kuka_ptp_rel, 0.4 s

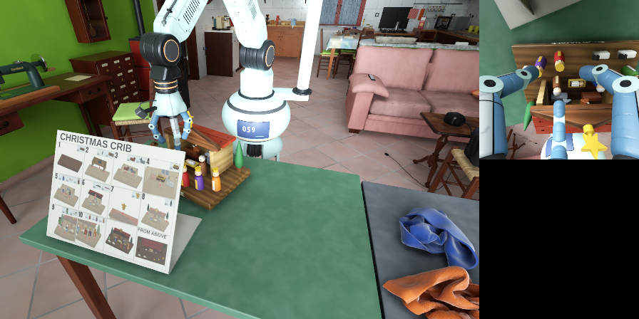R joints 23 30 98 2 48 124, 468 -206 213, -1 -1 -100, -85 -53 1, 60, tips 0 -38 147, 33 19 147, -33 19 147. Torso joints 312. Base. Camera 1088 76 559, -84 -11 -54, -14 99 0

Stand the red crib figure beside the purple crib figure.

PTP_REL {A1 0.31, A2 -1.28, A3 -1.30, A4 0.32, A5 2.48, A6 -0.49}
GRIP(59.6)
